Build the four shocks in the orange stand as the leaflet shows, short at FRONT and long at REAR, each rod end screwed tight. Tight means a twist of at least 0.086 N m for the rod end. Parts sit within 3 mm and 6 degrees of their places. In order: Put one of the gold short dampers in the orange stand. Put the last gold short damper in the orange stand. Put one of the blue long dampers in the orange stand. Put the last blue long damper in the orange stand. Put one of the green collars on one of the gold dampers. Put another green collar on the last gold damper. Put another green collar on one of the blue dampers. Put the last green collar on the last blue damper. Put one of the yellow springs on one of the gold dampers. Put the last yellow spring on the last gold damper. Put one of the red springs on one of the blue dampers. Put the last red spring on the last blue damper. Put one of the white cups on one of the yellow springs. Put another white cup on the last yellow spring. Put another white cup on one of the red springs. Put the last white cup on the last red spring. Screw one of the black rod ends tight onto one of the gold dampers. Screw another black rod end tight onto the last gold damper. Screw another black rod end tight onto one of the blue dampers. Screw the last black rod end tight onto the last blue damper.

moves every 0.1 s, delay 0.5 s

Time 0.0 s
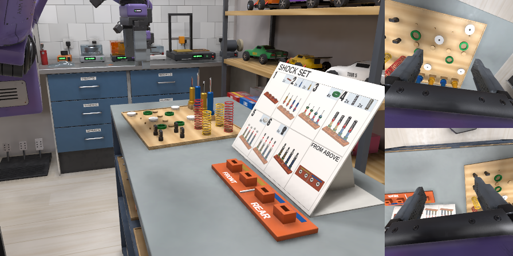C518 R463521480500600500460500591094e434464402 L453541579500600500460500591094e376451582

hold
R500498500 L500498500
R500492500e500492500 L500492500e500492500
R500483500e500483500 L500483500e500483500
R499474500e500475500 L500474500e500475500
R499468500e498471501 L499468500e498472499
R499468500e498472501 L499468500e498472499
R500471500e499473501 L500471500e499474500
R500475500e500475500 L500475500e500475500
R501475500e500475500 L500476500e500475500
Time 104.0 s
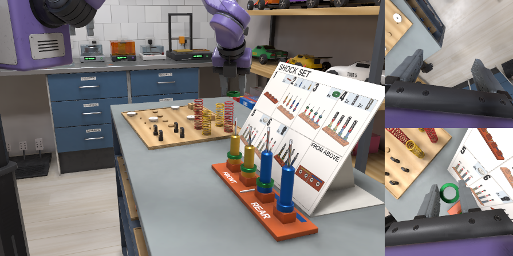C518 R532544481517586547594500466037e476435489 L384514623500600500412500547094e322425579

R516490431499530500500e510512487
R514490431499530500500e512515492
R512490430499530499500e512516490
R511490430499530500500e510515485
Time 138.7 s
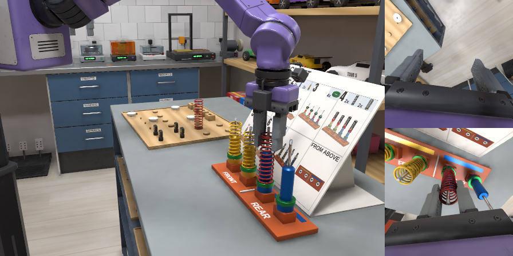C518 R540560420500600500574500433032e492460472 L384514623500600500412500547094e322425579

hold
hold
R499490500
R499478500
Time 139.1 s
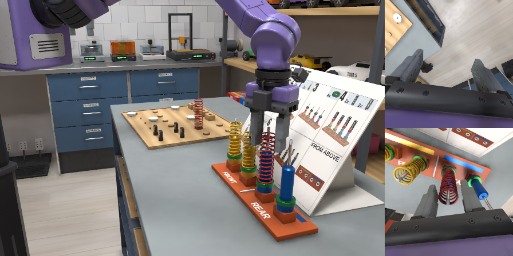C518 R540560420500600500574500433046e492460472 L384514623500600500412500547094e322425579

R500460501
R499448504500499500500
R495447516500495500500
R491457531500490501500
R487476547500485501500
R485493558500482501500
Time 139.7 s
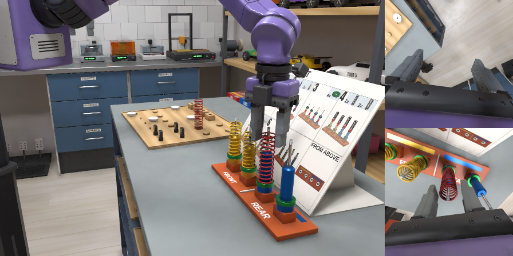C518 R540554420500600500574500433046e491457474 L384514623500600500412500547094e322425579

R483504564500481501500e482481543
R483508566500480501500e481484542
R482508566500480501500e479486540
R482508565500480501500e478487536
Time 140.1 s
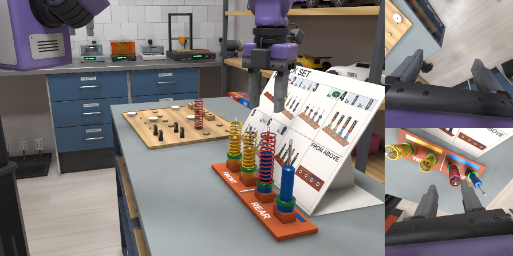C518 R538538429501600500580500440046e486446483 L384514623500600500412500547094e322425579

R482508565501480500500e477489533
R482508565501480500500
R483509565501480500500
R483508565500480501500
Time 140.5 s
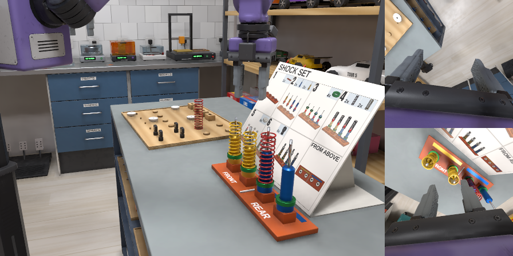C518 R532540451500600499592500460046e479440497 L384514623500600500412500547094e322425579

R483508565500480501500
R482508564500480501500
R482508564501480500500
R483508564501480500500
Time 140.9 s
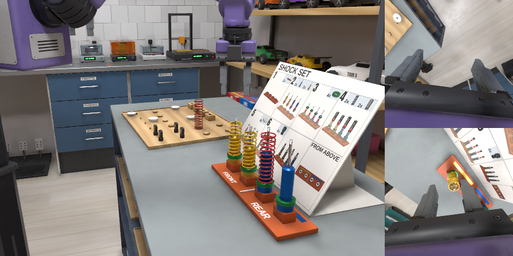C518 R526543473501600500599499483046e470436509 L384514623500600500412500547094e322425579

R483507565501481500500
R483507565500481500500e478505524
R483507565500480500500e478507523
R483508565500480501500e480508522
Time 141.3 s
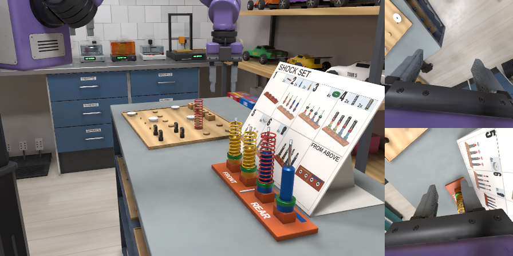C518 R520546496500600499600500507046e462435518 L384514623500600500412500547094e322425579

R483508565501480501500e482509519
R484509564501481500500
R485514560501482500500
R486519553501484500500
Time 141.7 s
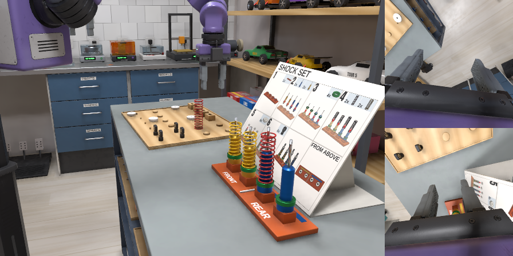C518 R515548518500600499595500530046e454436526 L384514623500600500412500547094e322425579

R490525537501489500500
R495525520501493500500
R499518507
R500509501
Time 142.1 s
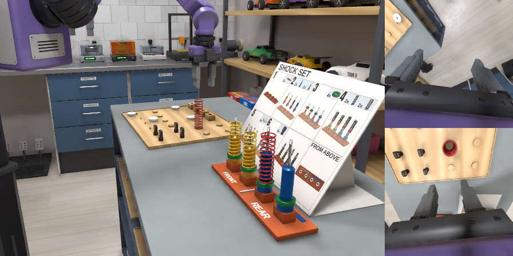C518 R509552540500600499586500552046e448439533 L384514623500600500412500547094e322425579

hold
hold
hold
R499507500
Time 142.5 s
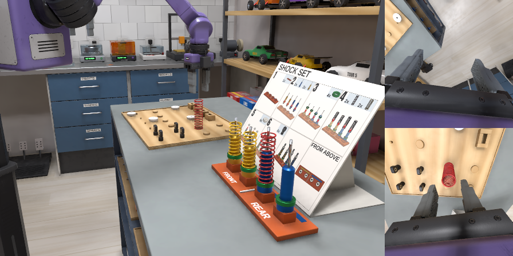C518 R506560550500600500579500561046e449445537 L384514623500600500412500547094e322425579

R499516500
R499526500
R500531500
R500527500
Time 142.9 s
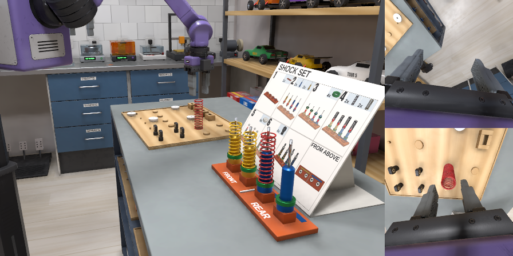C518 R506560550500600500579500561046e449445537 L384514623500600500412500547094e322425579

R500520500
R500510500
hold
hold
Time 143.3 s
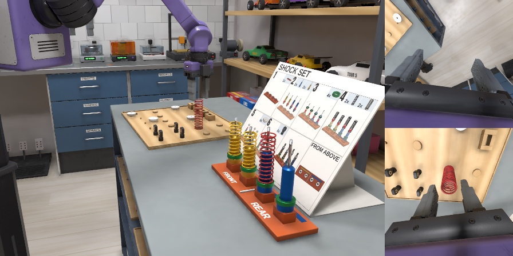C518 R506568550500600500579500561046e452449538 L384514623500600500412500547094e322425579

hold
R500500500500500500460
R500500500500500500460
R500500500500500500460
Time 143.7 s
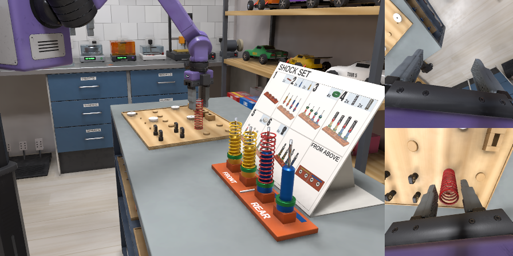C518 R506573550500600500579500561046e455452539 L384514623500600500412500547094e322425579

R500500500500500500490
R500500500500500500490
R500500500500500500490
hold
